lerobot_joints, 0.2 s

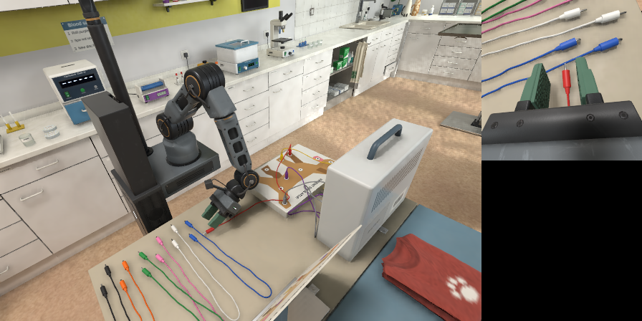R joints 83 43 119 -67 64 -19, -52 -358 56, -84 9 -53, 11 99 -1, 36. Torso joints 575. Base. Camera -299 -886 699, 49 65 -58, 75 -65 -8
{"j1.pos": 82.9, "j2.pos": 42.7, "j3.pos": 119.1, "j4.pos": -67.1, "j5.pos": 63.6, "j6.pos": -19.4, "grip.pos": 39, "t1.pos": 574.9, "forward.pos": 0.0, "left.pos": 0.0, "turn_left.pos": 0.0}

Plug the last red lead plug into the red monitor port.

{"j1.pos": 82.9, "j2.pos": 46.1, "j3.pos": 117.4, "j4.pos": -67.3, "j5.pos": 63.1, "j6.pos": -17.5, "grip.pos": 25, "t1.pos": 575.0, "forward.pos": 0.0, "left.pos": 0.0, "turn_left.pos": 0.0}
